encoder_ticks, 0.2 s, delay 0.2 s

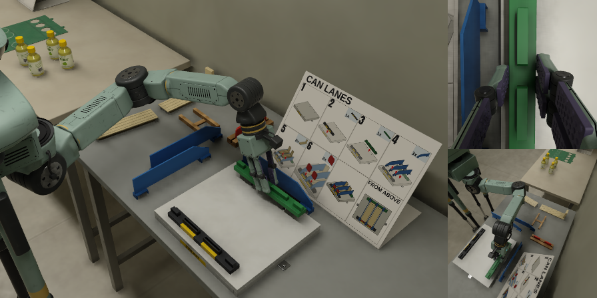R joints -18 97 75 93 77 81 12, 685 -354 83, 0 -39 -92, -100 0 0, 29. Torso joints 588. Base. Camera -15 -959 966, 51 57 -64, 75 -66 1
1848,3147,2905,3111,2930,2975,2184,29,588,0,0,2048

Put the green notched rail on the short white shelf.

1847,3136,2922,3121,2943,2964,2182,19,588,0,0,2048
